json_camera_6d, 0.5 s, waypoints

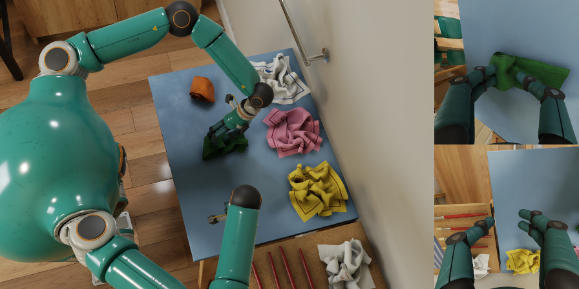R 52 222 1328, -6 41 91, -27 -89 38, 40, tips 0 -29 145, 12 28 147, -12 28 147. L 11 -18 1514, -47 51 72, 80 -10 59, 32, tips 0 25 145, 12 -24 147, -12 -24 147. Base. Camera 2180, 5 -41 -91
{"right": {"position": [0.052, 0.222, 1.328], "rotation": [-0.961, 0.224, -0.161, -0.270, -0.886, 0.377], "gripper": 0.040, "thumb": [0.000, -0.029, 0.145], "index": [0.012, 0.028, 0.147], "middle": [-0.012, 0.028, 0.147]}, "left": {"position": [0.011, -0.018, 1.514], "rotation": [-0.368, -0.858, 0.360, 0.802, -0.096, 0.590], "gripper": 0.032, "thumb": [0.000, 0.025, 0.145], "index": [0.012, -0.024, 0.147], "middle": [-0.012, -0.024, 0.147]}, "base": [0.000, 0.000, 0.000]}

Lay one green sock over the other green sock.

{"right": {"position": [0.052, 0.222, 1.328], "rotation": [-0.961, 0.225, -0.161, -0.270, -0.886, 0.377], "gripper": 0.040, "thumb": [0.000, -0.030, 0.145], "index": [0.012, 0.029, 0.147], "middle": [-0.012, 0.028, 0.147]}, "left": {"position": [0.025, -0.022, 1.517], "rotation": [-0.369, -0.856, 0.361, 0.929, -0.334, 0.158], "gripper": 0.035, "thumb": [0.000, 0.026, 0.145], "index": [0.012, -0.025, 0.147], "middle": [-0.012, -0.026, 0.147]}, "base": [0.000, 0.000, 0.000]}
